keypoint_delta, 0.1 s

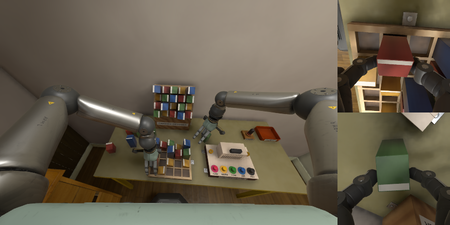R 262 679 407, 0 100 0, -80 0 -61, 37, tips 0 -29 145, 23 100 132, 0 26 146, -23 102 129. L -90 683 232, 1 100 0, 7 0 100, 34, tips 0 27 144, 23 -78 145, 0 -25 146, -23 -77 145. Base. Camera 767, 0 75 66, 100 0 0

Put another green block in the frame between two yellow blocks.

R500499500487500490512500509t500511497i500501499m500483495r500497502 L500507500498499485501499514t500478492i500500500m500533486r500499500 B500500500
